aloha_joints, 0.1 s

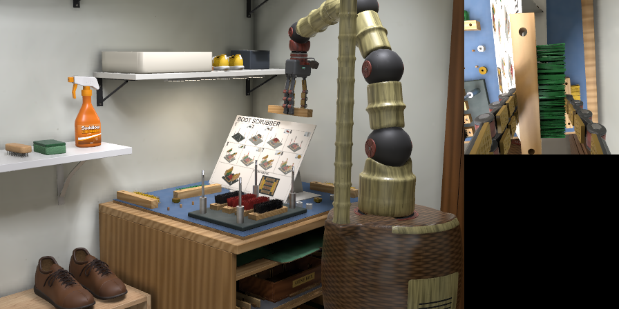R joints 4 12 15 77 2 75 -23, 632 -31 324, 0 4 -100, 31 -95 -3, 62. Torso joints 198. Base. Camera -1406 1107 541, 91 -39 -17, -40 -92 1
[0.069, 0.207, 0.270, 1.346, 0.039, 1.313, -0.397, 0.47, 0.198, 0.000, 0.000, 0.000]

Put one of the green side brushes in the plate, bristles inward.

[-0.018, 0.108, 0.292, 1.445, 0.032, 1.298, -0.311, 0.40, 0.198, 0.000, 0.000, 0.000]
